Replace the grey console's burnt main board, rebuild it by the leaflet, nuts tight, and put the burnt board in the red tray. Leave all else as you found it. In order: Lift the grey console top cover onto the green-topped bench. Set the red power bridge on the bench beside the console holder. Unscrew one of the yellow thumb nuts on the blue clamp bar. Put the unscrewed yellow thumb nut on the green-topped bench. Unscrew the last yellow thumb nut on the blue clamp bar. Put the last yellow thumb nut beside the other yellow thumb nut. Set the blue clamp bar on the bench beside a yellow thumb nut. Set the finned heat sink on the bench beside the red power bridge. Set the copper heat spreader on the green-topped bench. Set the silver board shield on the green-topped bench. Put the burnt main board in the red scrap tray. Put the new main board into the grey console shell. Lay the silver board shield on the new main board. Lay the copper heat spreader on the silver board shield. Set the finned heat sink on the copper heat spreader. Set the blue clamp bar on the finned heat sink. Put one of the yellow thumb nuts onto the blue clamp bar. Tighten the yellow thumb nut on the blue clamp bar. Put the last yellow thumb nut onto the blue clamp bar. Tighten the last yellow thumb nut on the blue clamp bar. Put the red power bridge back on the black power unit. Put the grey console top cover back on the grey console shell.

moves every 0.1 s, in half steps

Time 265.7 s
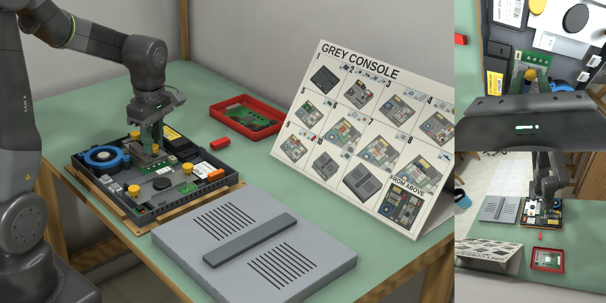C531 R457673540500600500456500410028e407559486

R500498498500396500500
R500498500500394500500
R498500500500394500500
R498500498500394500500
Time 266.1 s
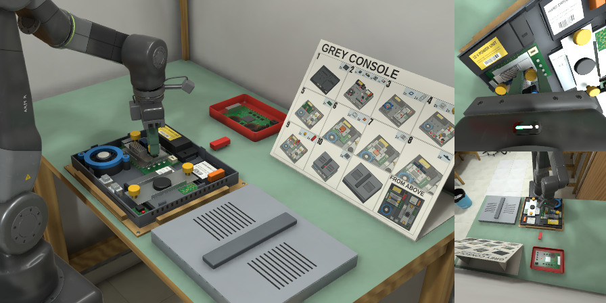C531 R457673540500600500535500406028e407559486

R498500498500394500500
R500498500500396500500
R500498500500396500500
R500500498500394500500
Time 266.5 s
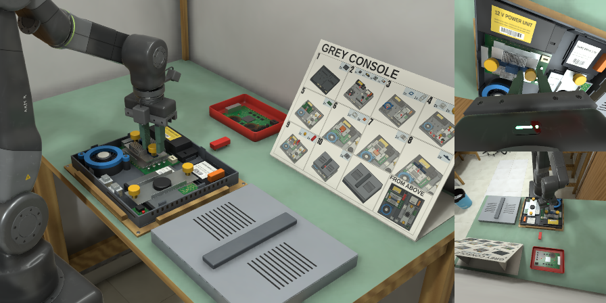C531 R457673540500600500587500451028e407559485

R498500498500394500500
R500500500500394500500
R500500500500394500500
R500498498500396500500
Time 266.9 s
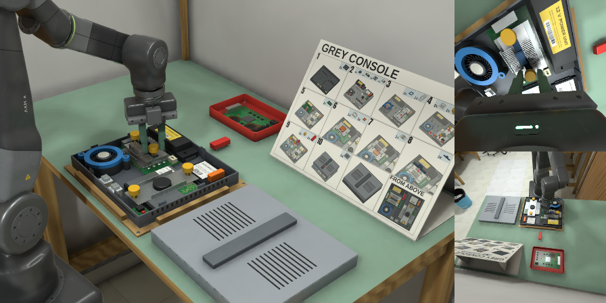C531 R457674540500600500592500540028e407559486

R500498498500396500500
R500500500500394498500
R500500500500394498500
R498500498500394500500
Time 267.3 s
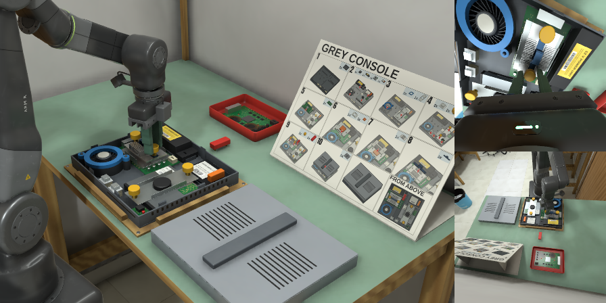C531 R457673540500600500534500594028e407559486

R500498498500398500500
R500498498500418500500
R500500500500442500500
R500500500500468500500
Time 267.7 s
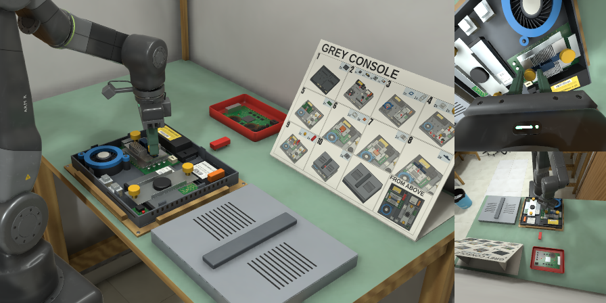C531 R457673540500600500472500596028e407559486

hold
hold
R498500498500500500472
hold
hold
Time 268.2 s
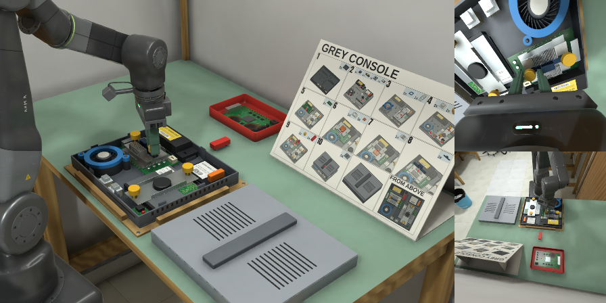C531 R457673540500600500467500595028e407559486

hold
R500498500
hold
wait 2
R500498500502520500500
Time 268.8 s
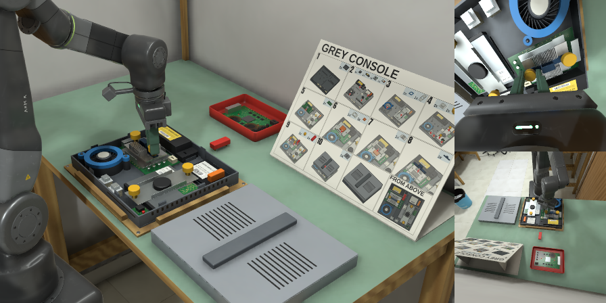C531 R457673540500600500468500595023e407559486

R500498500502544500500
R500498500502566500500
R500498500502582500500
R500498500502588500500
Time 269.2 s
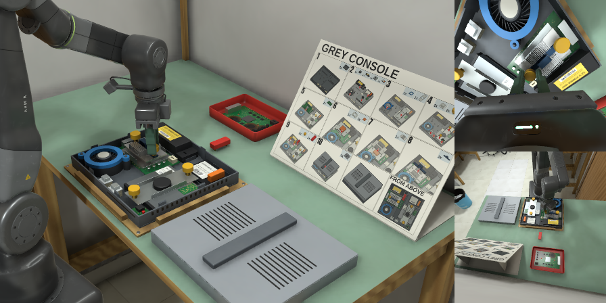C531 R457673540500600500515500599023e407559486

R500498500502590500500
R500498500502592500500
R500498500502592500500
R500498500500590500500
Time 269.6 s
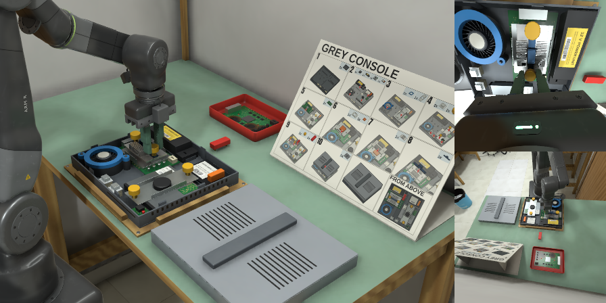C531 R457674540500600500575500566023e407560486

R500498500500590500500
R500498500500592500500
R498498500500592500500
R498498498500590500500
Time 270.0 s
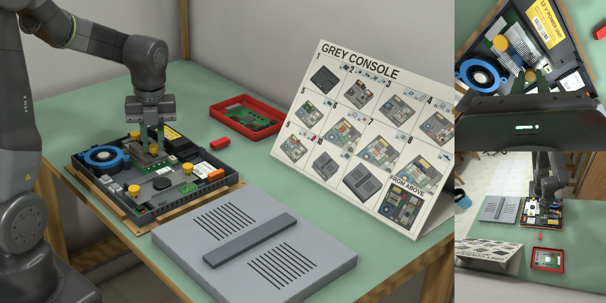C531 R457674540500600500600500502023e407560486

R498498498500590500500
R498498498500586500500
R498498498500582500500
R498498498500580500500
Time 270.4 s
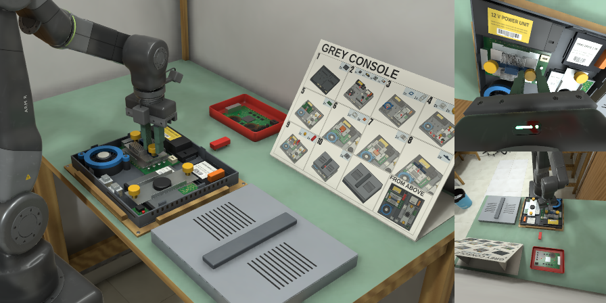C531 R457674540500600500580501440023e407559486

R498498498500580500500
R498498500500582500500
R498498500500582500500
R498498500498580500500
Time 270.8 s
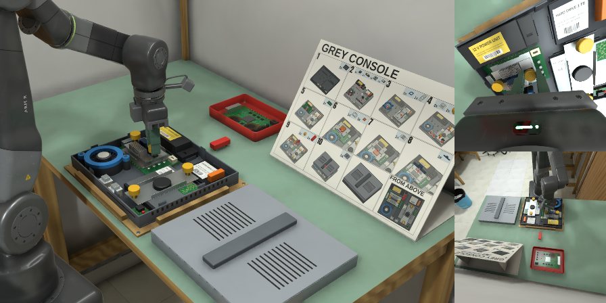C531 R457674540500600501531501405023e407559486

R498498500498580500500
R498498500500582500500
R498498500500584500500
R498498500500584500500
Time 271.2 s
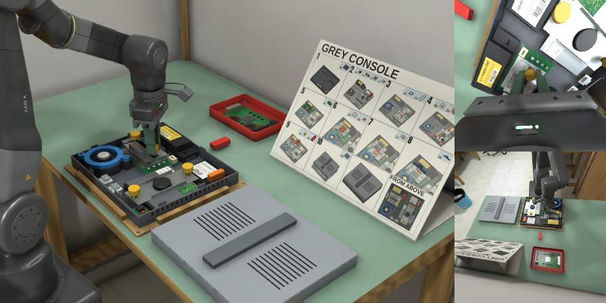C531 R457674540500600500471500404024e407559486

R498500500500580500500
R498500500502564500500
R500500500500546500500
R500500500500528500500
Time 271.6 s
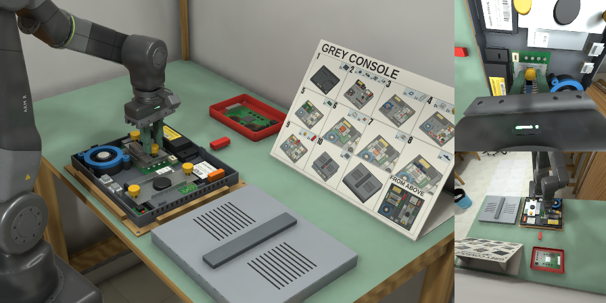C531 R457674540500600500430500428023e407559486

hold
hold
R500500498500500500510
R500500498500500500505
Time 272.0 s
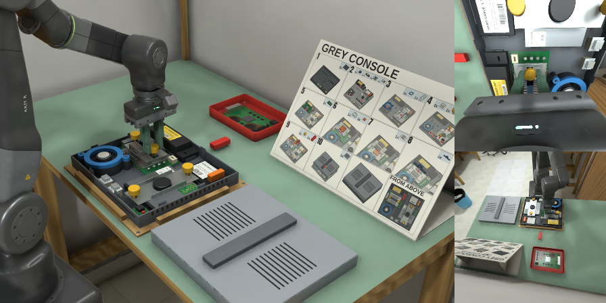C531 R457674540500600500427500431023e407559486

hold
hold
R500498500
hold
